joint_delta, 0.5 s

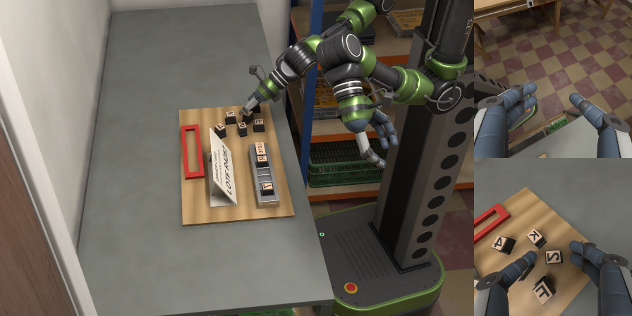R joints -25 -19 101 -29 -35 168, 447 -173 70, 39 -46 -80, -76 -65 0, 50, tips 0 -34 145, 12 33 146, -12 33 147. L joints 6 -5 132 127 106 2, 320 390 321, -49 39 -78, 67 74 -5, 50, tips 0 34 145, 12 -33 147, -12 -32 147. Torso joints 837. Base. Camera 864 1147 1116, -20 -71 -68, -96 29 -2

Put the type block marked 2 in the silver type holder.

R552514467655524388485t500508500i500492500m500492500 L500500500500500500499t500500501i500500500m500500500 B500500500
